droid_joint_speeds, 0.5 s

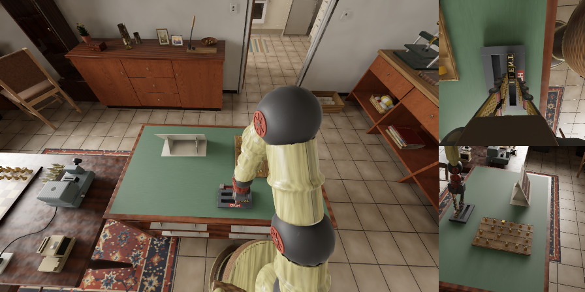R joints -30 34 0 140 -5 5 113, 362 188 49, 2 0 -100, -98 -20 -2, 19. Torso joints 258. Base. Camera 49 213 940, 58 14 -81, 23 -97 0

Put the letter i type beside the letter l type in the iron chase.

[0.00, 0.01, 0.00, -0.02, 0.10, 0.04, -0.10, 0.90, 0.000, 0.000, 0.000, 0.000]
